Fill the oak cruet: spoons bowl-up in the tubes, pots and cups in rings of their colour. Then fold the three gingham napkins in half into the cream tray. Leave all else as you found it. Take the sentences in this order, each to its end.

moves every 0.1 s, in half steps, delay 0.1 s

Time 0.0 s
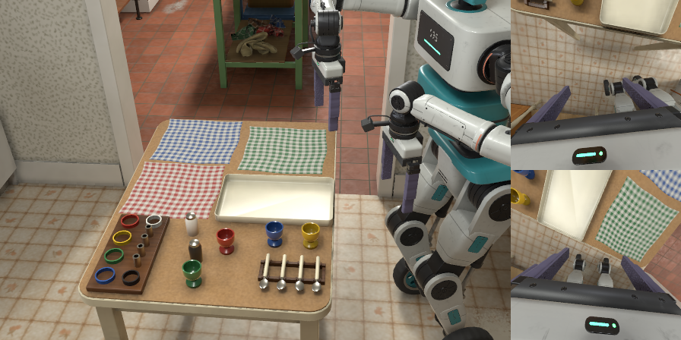C535 R540703606500600500482500598128e547645680 L577723544500600500482500598128e631663492

hold
E508498
E530491
E560482
E593472
E620464
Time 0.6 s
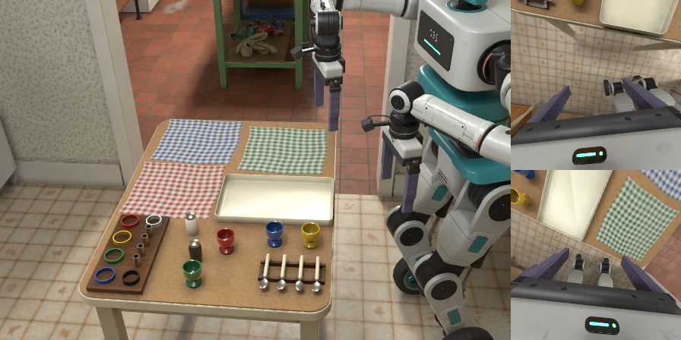C535 R540703606500600500482500598128e547645680 L577723544500600500482500598128e631663492

E639459
E647457
E645457
E631461
E607468
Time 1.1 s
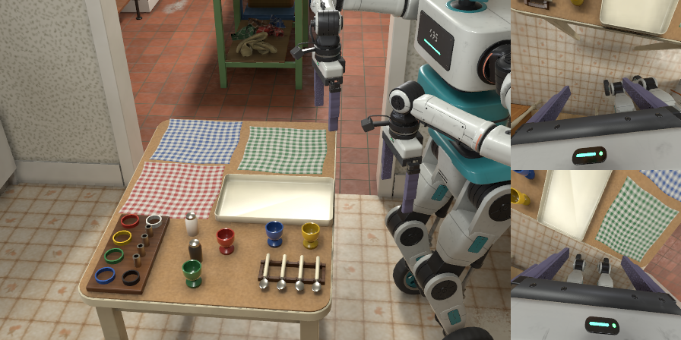C535 R540703606500600500482500598128e547645680 L577723544500600500482500598128e631663492

E574478
hold
hold
hold
hold
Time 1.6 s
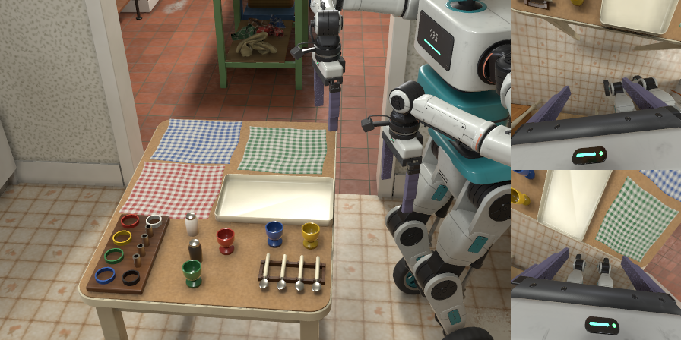C535 R540703606500600500482500598128e547645680 L577723544500600500482500598128e631663492

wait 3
B500500501
B501500507
B501500517
B502500527
L502500498 B503500536
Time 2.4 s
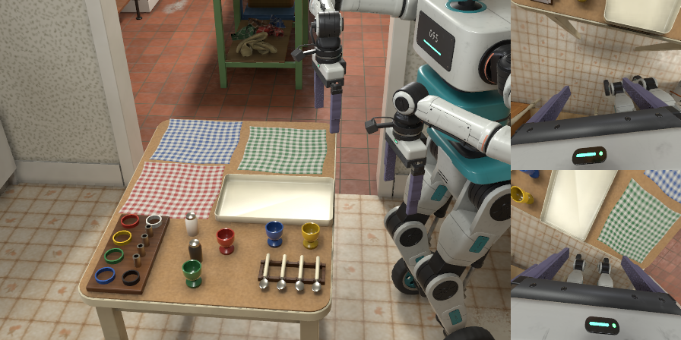C535 R540703601500600500477500597128e545645675 L581723541500600500477500597128e637663491

R500500498 B503500544
B503500552
B504500559
B505500565
R500500498 B505501570
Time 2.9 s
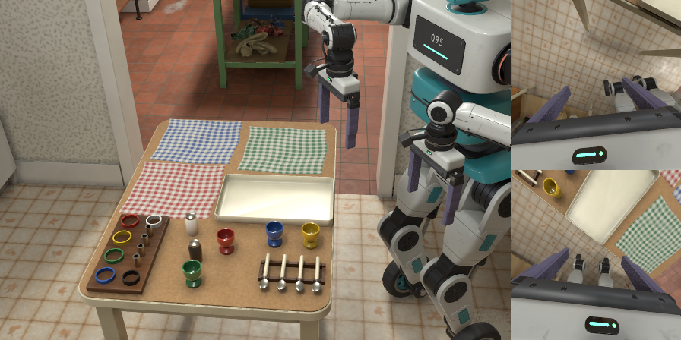C535 R547703578500600500457500590128e535645652 L599723528500600500457500590128e665662491

B505501574
L503500499 B506500576
B506500578
B506500578
B505501577
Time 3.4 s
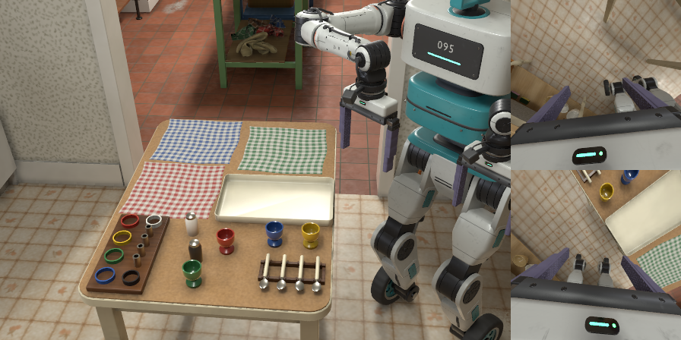C535 R561703552500600500435500576128e531645624 L625723518500600500434500576128e695662499

B505501574
B505500570
B505500566
B504500561
B504500554
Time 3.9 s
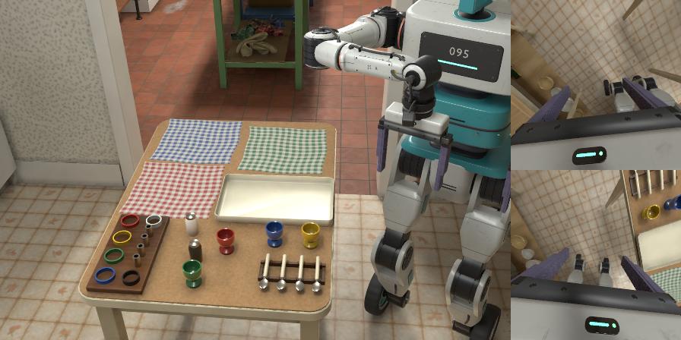C535 R583703531500600500416500555128e534645590 L654723515500600500416500555128e727662516

B504500546
R498500501 L497500500 B503500537
B502500528
R498500501 B501500519
B501500510
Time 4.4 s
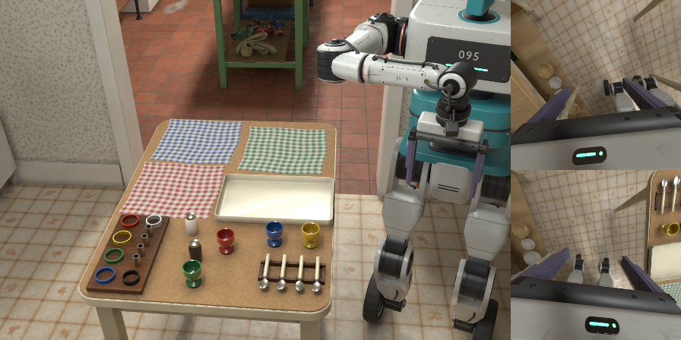C535 R597703522500600500409500541128e541645570 L670723517500600500409500541128e743662531

L497500499 B503500502
R497500499 B512500499
B524500500
B535500500
B545500500
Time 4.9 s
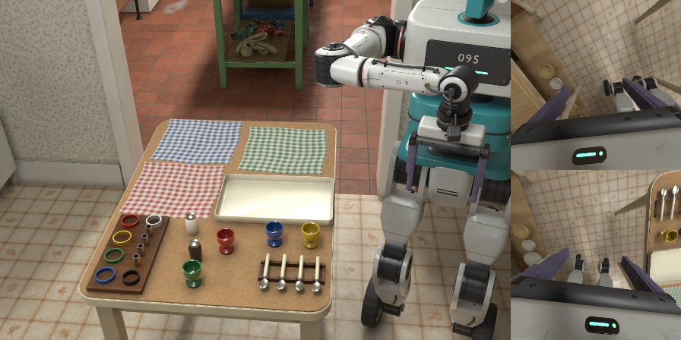C535 R594702513500600500409500541128e537645561 L666723509500600500409500541128e740663523

B553500500
B558500501
B561500500
B563500500
B562500500
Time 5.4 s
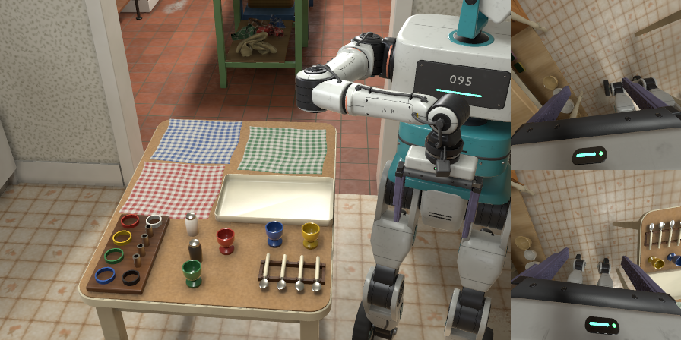C535 R580703483500600500409500541128e524645531 L653723479500600500409500541128e726663493

B559500500
B553500500
B545501501
B536501500
B526500500
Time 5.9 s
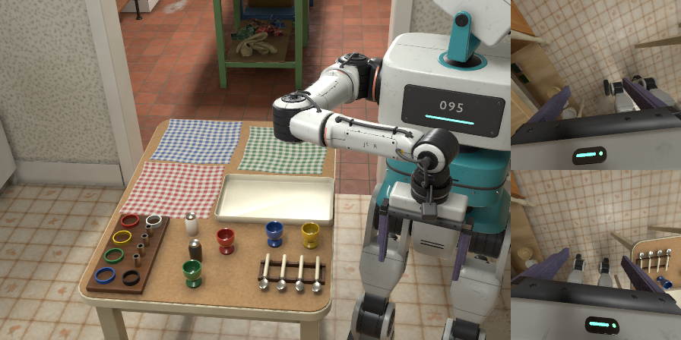C535 R570703459500600500409500541128e514645509 L642723454500600500409500540128e717663471

B515499500
B505500499
L502498503 B500500494
B499500486
B501500478
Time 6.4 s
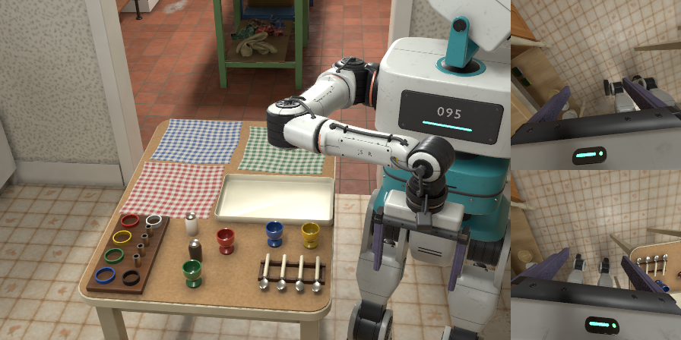C535 R566702455500600500409500542128e510645504 L638723449500600500409500542128e712663462

B502500470
L499500498 B503500463
R498500501 B503500456
L497500500 B503500449
B504500443
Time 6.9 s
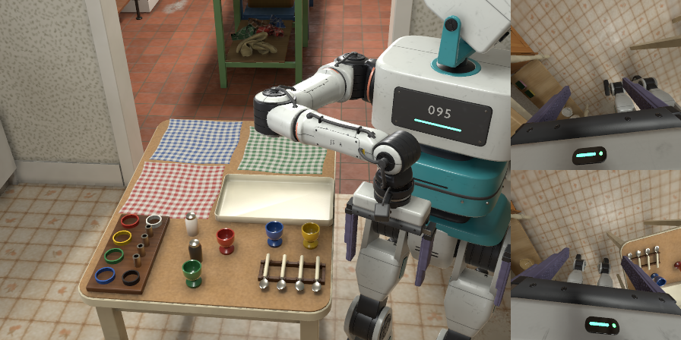C535 R550703462500600500417500556128e502645519 L620723445500600500417500556128e695663446

B504500438
B504500433
B504499428
R499500502 B504499425
B504500423
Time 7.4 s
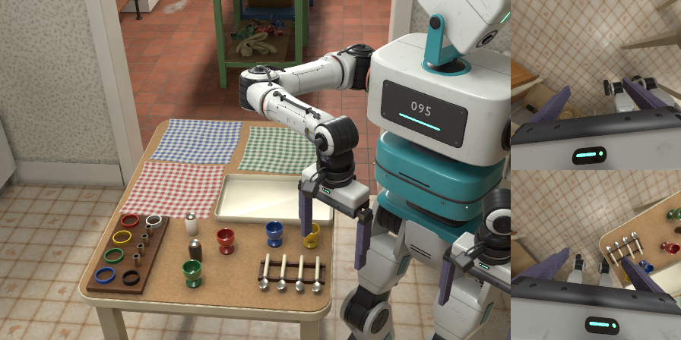C535 R526703479500600500435500576128e495645547 L589723444500600500435500576128e662663425

B504500421
L500500500 B505500420
B505500420
B505500421
B504499422
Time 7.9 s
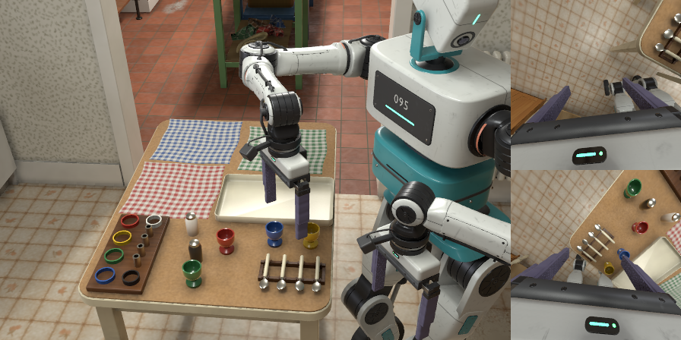C535 R505703506500600500461500592128e497645580 L554723453500600500461500592128e618663413

B504499425
B504500428
B504500432
B504500436
B503500441
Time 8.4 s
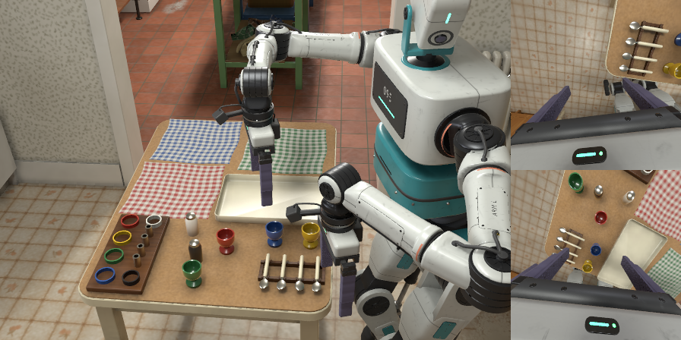C535 R495703532500600500486500599128e504645604 L530723469500600500486500599128e584663414

B503500447
B503500454
R500500498 B502500461
L502500498 B502500468
B502500475
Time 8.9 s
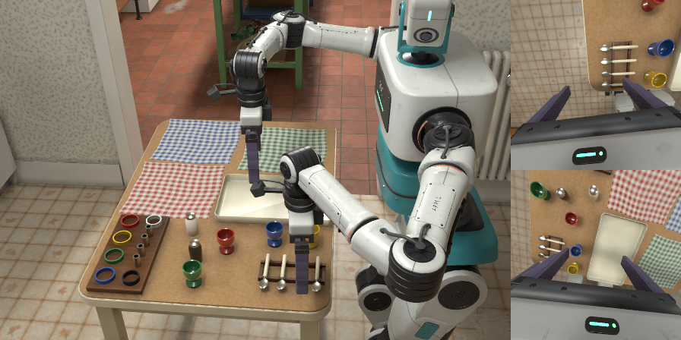C535 R492703554500600500505500600128e517645624 L514723484500600500505500600128e553663421

B501500483
R501500498 B500500491
hold
hold
hold
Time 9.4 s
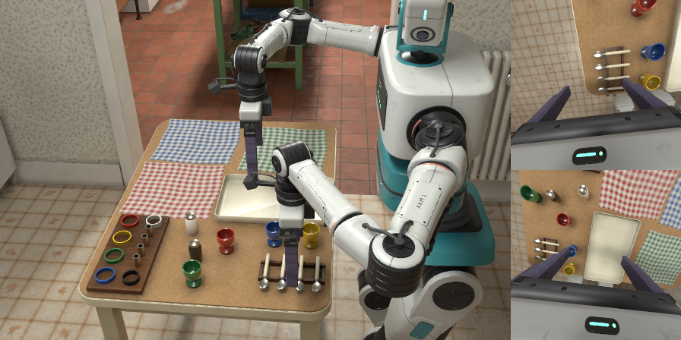C535 R492703557500600500509500600128e519645626 L511723487500600500509500600128e549663423

R498500501
hold
hold
E498501
E483506
E455516
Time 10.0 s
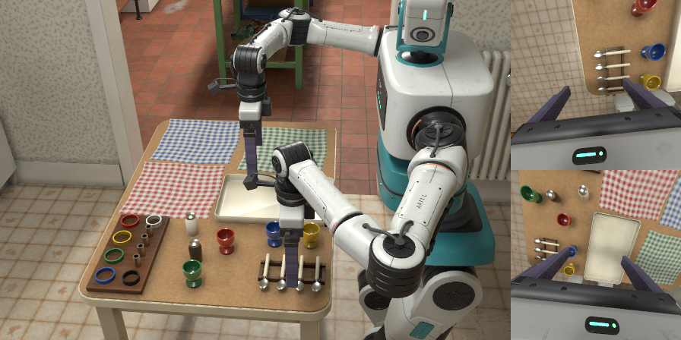C535 R492703557500600500509500600128e519645626 L511723487500600500509500600128e549663423

E422527
E393537
E375543
E371545
E383541
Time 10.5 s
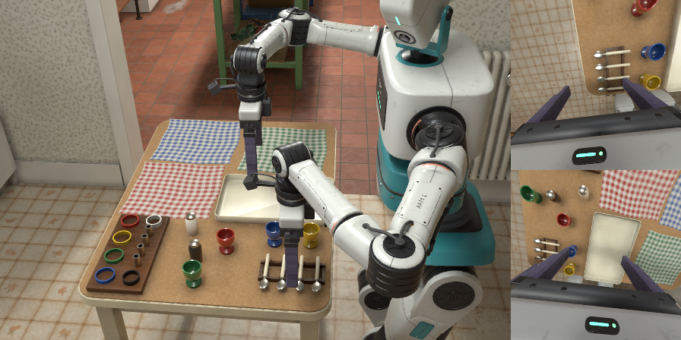C535 R492703557500600500509500600128e519645626 L511723487500600500508500600128e549663422

E408532
E443519
hold
hold
hold
